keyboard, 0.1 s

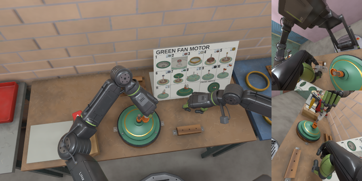R 264 883 346, 0 100 -1, -97 0 23, 7, tips 18 31 106, 18 63 108, 7 43 74, -9 40 66, -21 39 60. L 46 791 308, 21 97 15, -66 3 75, 11, tips 15 -28 124, 15 -63 125, 7 -46 63, -10 -43 56, -22 -42 51. Base. Camera 1799, 0 89 46, 100 0 0

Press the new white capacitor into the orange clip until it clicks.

L> f1 x11
